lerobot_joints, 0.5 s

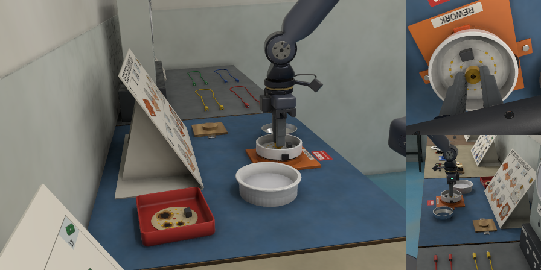R joints 31 41 100 0 39 169, 408 -209 875, 0 0 -100, 34 94 0, 20. Torso joints 526. Base. Camera 961 537 1225, -40 -85 -34, -90 44 -5
{"j1.pos": 31.1, "j2.pos": 40.7, "j3.pos": 99.8, "j4.pos": 0.1, "j5.pos": 39.5, "j6.pos": 168.9, "grip.pos": 18, "t1.pos": 525.8, "forward.pos": 0.0, "left.pos": 0.0, "turn_left.pos": 0.0}

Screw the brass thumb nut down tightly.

{"j1.pos": 31.1, "j2.pos": 40.7, "j3.pos": 99.6, "j4.pos": 0.1, "j5.pos": 39.8, "j6.pos": 169.7, "grip.pos": 32, "t1.pos": 525.9, "forward.pos": 0.1, "left.pos": 0.0, "turn_left.pos": 0.0}
